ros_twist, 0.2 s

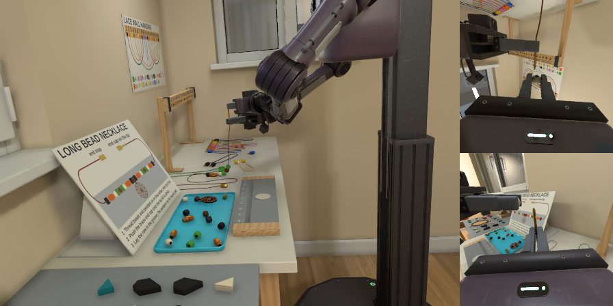R 442 -177 208, 71 71 0, 71 -71 -1, 4. L 425 -145 270, 68 -72 -10, 73 68 2, 16. Base. Camera 305 1141 417, 11 -96 -24, -99 -9 -8

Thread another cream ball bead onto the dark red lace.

right_twist: {linear: {x: 0.000, y: 0.000, z: 0.000}, angular: {x: 0.00, y: 0.00, z: 0.00}}
right_gripper: {position: 0.000}
left_twist: {linear: {x: 0.051, y: -0.089, z: 0.011}, angular: {x: -0.29, y: -0.16, z: 0.12}}
left_gripper: {position: 0.009}
cmd_vel: {linear: {x: 0.000, y: 0.000}, angular: {z: 0.00}}
